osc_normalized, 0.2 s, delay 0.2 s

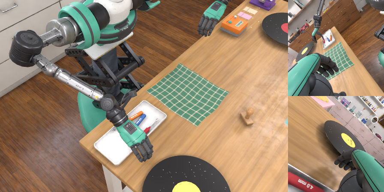R 609 -368 828, 19 -1 -98, 98 2 19, 70, tips 15 4 124, 21 89 125, 4 89 125, -12 90 122, -28 91 109. L 446 245 948, -1 -14 -99, -2 99 -14, 50, tips 15 -14 124, 21 -79 126, 4 -79 125, -12 -80 122, -27 -82 109. Base. Camera 982 -756 1773, -44 47 -77, 73 68 0

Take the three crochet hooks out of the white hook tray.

[-0.029, 0.032, 0.001, 0.000, 0.000, 0.000, -0.46, 0.000, 0.000, 0.000, 0.000, 0.000, 0.000, 0.000, 0.000, 0.000, 0.000, 0.000, 0.000, 0.000, 0.000, 0.000, 0.000, 0.000, 0.000, 0.000, 0.000, 0.000, -0.04, 0.000, 0.000, 0.000, 0.000, 0.000, 0.000, 0.000, 0.000, 0.000, 0.000, 0.000, 0.000, 0.000, 0.000, 0.000, 0.000, 0.000, 0.000]
